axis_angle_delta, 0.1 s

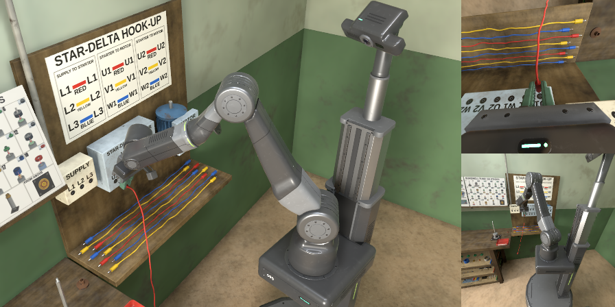R 318 -577 974, 7 -39 -92, 99 16 0, 12. Base. Camera 939 465 1903, -60 -56 -57, -68 73 0

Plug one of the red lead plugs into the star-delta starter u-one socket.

position: 0.0 0.0 0.0; gripper: 0.0
base: 0.0 0.0 0.0
